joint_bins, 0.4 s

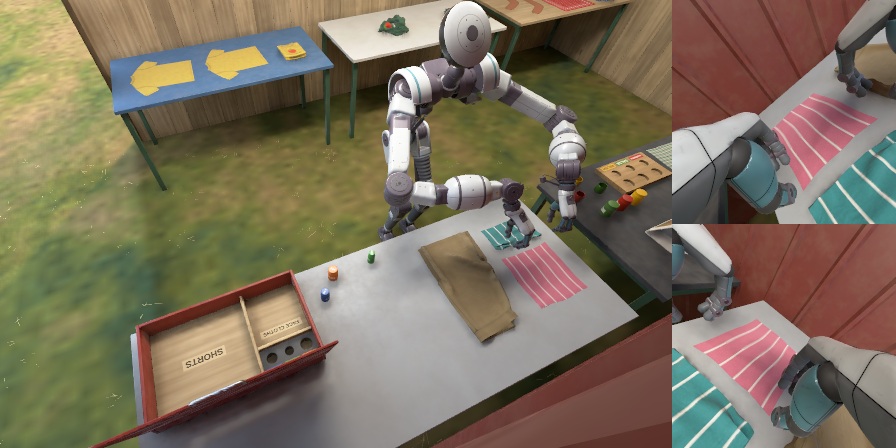R joints 93 33 -77 104 41 -75 61, 762 -5 128, 0 0 -100, 98 18 0, 30, tips 22 32 153, 30 83 154, 6 83 154. L joints 80 52 -60 106 48 -68 38, 768 219 129, 1 1 -100, -98 22 0, 31, tips 22 -33 153, 30 -83 154, 6 -84 154. Torso joints 468. Base. Camera 1280 -1078 1369, -57 25 -78, 39 92 0

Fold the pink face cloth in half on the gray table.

131 122 126 109 131 138 120 76 128 127 128 128 130 128 128 130 128 132 117 127 109 128 132 120 75 128 129 128 128 127 128 128 126 128 128 128 128 128
